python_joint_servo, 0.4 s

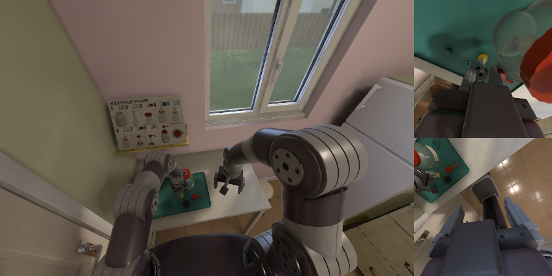R joints -12 -1 19 127 1 35 31, 319 -131 396, 0 1 -100, -33 -94 -1, 94. L joints -9 65 25 71 1 19 34, 474 122 83, -1 0 -100, 44 -90 0, 32. Torso joints 897. Base. Camera 25 -9 979, 73 -7 -68, -10 -99 0
right.servo_j([-0.217, -0.026, 0.329, 2.218, 0.009, 0.613, 0.543])
right.gripper.move(0.094)
left.servo_j([-0.158, 1.132, 0.443, 1.244, 0.015, 0.333, 0.598])
left.gripper.move(0.032)
torso.move(0.897)
base.move(0.000, 0.000, 0.000)

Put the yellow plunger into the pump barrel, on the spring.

left.servo_j([-0.165, 1.174, 0.438, 1.211, -0.011, 0.330, 0.629])
left.gripper.move(0.000)
